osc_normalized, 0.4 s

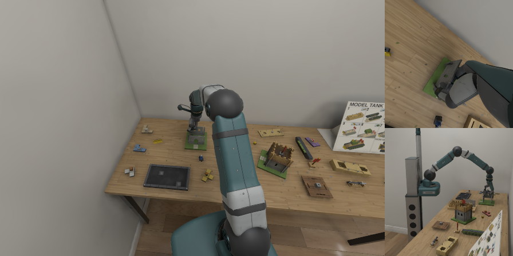R 611 10 894, -52 28 -81, 71 -38 -59, 0, tips 35 37 106, 20 38 106, 6 43 74. Base. Camera 19 154 1552, 68 -17 -71, -24 -97 0

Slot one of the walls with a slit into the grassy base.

[0.004, 0.008, -0.062, 0.000, 0.000, 0.000, 1.00, 0.000, 0.000, 0.000, 0.000, 0.000, 0.000, 0.000, 0.000, 0.000, 0.000, 0.000, 0.000]
